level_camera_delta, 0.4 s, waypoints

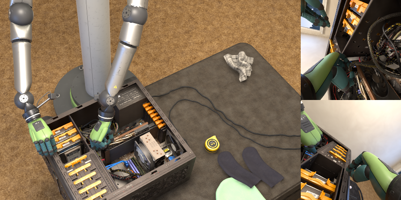R -290 1531 820, 25 90 -37, 47 -45 -76, 0, tips 11 46 121, 22 48 125, 3 54 126, -13 51 122, -27 53 110. L -92 1599 876, 41 86 -30, 77 -16 61, 6, tips 19 -31 107, 19 -60 108, 6 -45 63, -10 -43 56, -22 -42 51. Camera 2211, 4 82 57, 100 -5 0

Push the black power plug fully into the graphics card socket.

R500501499500500500500t501500501i500499500m500497499r500500500l500500500 L505499501499502501494t501480488i504519488r500500500l500500500
